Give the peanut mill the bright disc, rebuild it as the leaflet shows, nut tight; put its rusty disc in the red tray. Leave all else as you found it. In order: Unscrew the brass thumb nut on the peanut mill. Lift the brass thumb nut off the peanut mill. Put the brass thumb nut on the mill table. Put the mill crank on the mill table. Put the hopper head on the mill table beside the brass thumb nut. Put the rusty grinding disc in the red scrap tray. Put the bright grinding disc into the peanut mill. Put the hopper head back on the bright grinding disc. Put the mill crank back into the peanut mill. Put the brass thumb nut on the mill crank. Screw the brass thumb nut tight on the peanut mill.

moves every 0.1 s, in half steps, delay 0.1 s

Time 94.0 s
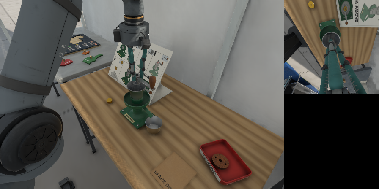C540 R497587385500600500539500592029e471501334

hold
R500498500500500500500
hold
hold
R500500500
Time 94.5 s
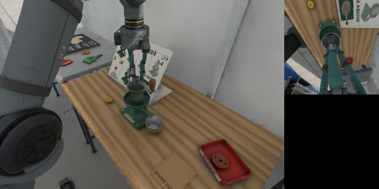C540 R497589385500600500539500592029e472501334

R498502501
R498510501
R500516500
R502518499
R500516500
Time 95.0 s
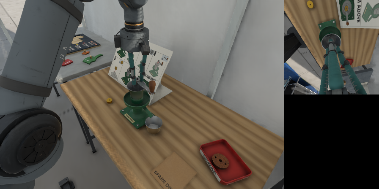C540 R496591386500600500539500592029e472502335

R500510500
R500506500
hold
hold
R500502500500500500517
R500500500
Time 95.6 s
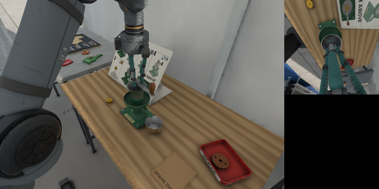C540 R497593385500600500539500592029e472502335

hold
R500496500
R498476501
R494454502500502500500
R480444511500508500500
